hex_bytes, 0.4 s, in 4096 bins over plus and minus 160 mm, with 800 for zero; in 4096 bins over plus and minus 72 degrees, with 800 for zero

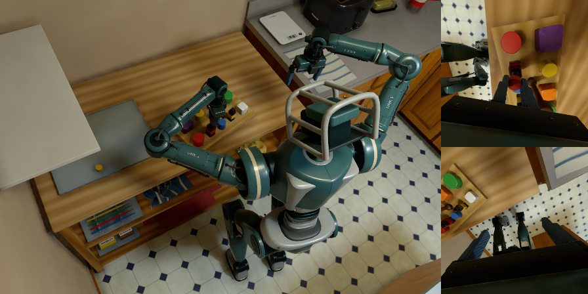R 424 1007 952, 0 100 1, 96 0 29, 110. L 81 1163 842, 1 100 1, -36 -1 93, 25. Base. Camera 1299, 8 85 52, 100 -10 0

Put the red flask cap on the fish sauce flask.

80080080080080080000080B80B860800800800FF2800800800
